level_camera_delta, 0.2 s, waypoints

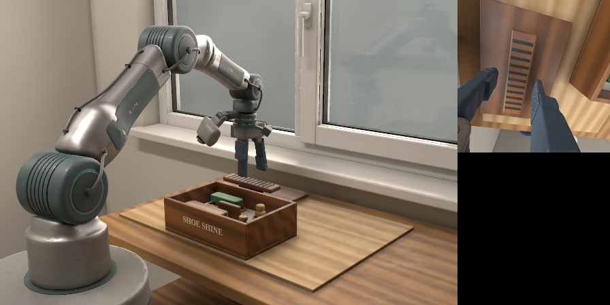R 34 484 1593, -4 100 -4, -75 -5 -66, 63. Base. Camera 578, -1 26 97, 100 2 0

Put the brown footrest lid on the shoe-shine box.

R499513509501491500500 B500500500
